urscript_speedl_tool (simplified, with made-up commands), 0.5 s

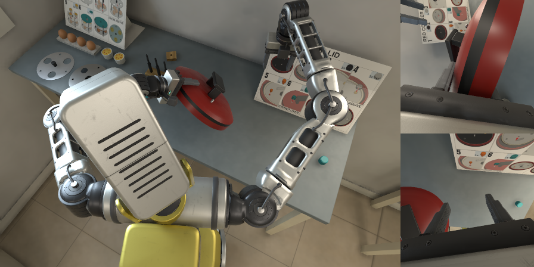R 252 674 617, 0 100 0, 99 0 -16, 70. L -49 704 545, 74 56 38, -50 83 -26, 45. Base. Camera 957, -2 89 46, 100 3 0

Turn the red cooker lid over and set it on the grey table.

right: speedl(in_tool([-0.027, -0.083, -0.020, 0.03, -0.03, 0.00]), a=5)
right: rq_move(93)
left: speedl(in_tool([0.001, 0.062, -0.014, 0.80, 0.01, 0.00]), a=5)
left: rq_move(174)
set_base([0.000, 0.000, 0.000])
